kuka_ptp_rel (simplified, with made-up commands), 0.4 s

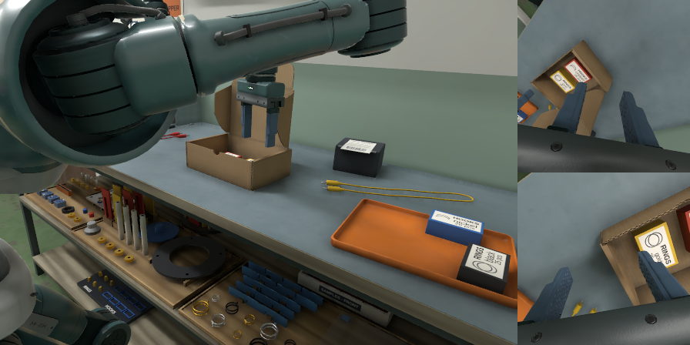R joints 108 33 -101 102 -76 85 -99, 443 -110 130, 1 1 -100, 24 97 1, 77. L joints 119 53 -98 82 123 -96 -16, 486 263 271, 1 -34 -94, 76 61 -22, 40. Torso joints 320. Base. Camera -111 -560 307, 73 59 -34, 64 -77 4

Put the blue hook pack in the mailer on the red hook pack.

R: PTP_REL {A1 2.06, A2 14.89, A3 -3.83, A4 -0.90, A5 -1.15, A6 1.72, A7 3.68}
